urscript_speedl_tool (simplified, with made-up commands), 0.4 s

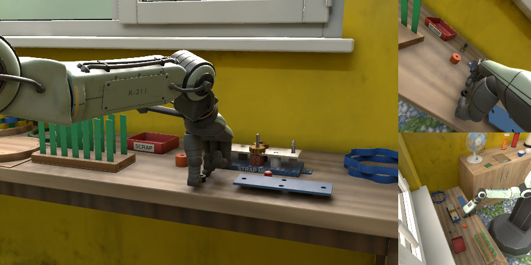R 8 306 852, 0 100 0, 35 0 94, 20, tips 22 29 129, 23 84 130, 8 52 87, -14 48 78. Camera 304, 0 23 97, 100 0 0

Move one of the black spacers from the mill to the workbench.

speedl(in_tool([0.001, -0.001, -0.007, 0.00, 0.00, 0.00]), a=5)
rq_move(220)
set_thumb([0.000, 0.000, 0.000])
set_index([0.000, -0.005, -0.001])
set_middle([0.000, 0.000, 0.000])
set_ring([0.000, 0.000, 0.000])
